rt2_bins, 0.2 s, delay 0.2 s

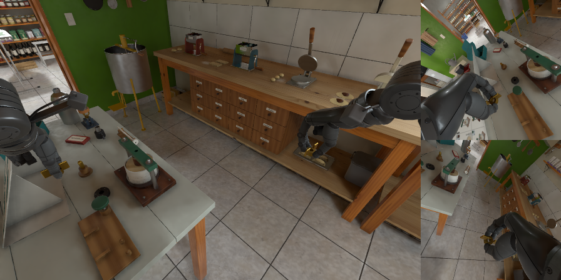R 421 -298 345, 0 0 -100, 93 37 0, 14, tips 14 30 124, 24 58 125, 5 60 124, -10 43 56, -22 42 51. L 416 304 345, -1 1 -100, -78 -62 0, 14, tips 13 -30 124, 23 -59 125, 6 -59 125, -10 -43 56, -22 -41 51. Base. Camera 82 -12 665, 78 -8 -62, -10 -99 0

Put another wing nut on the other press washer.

0 127 129 128 128 128 128 255 128 128 128 128 128 128 128 128 128 128 128 128 128 128 128 127 129 128 128 128 128 255 128 128 128 128 128 128 128 128 128 128 128 128 128 128 128 128 128 128
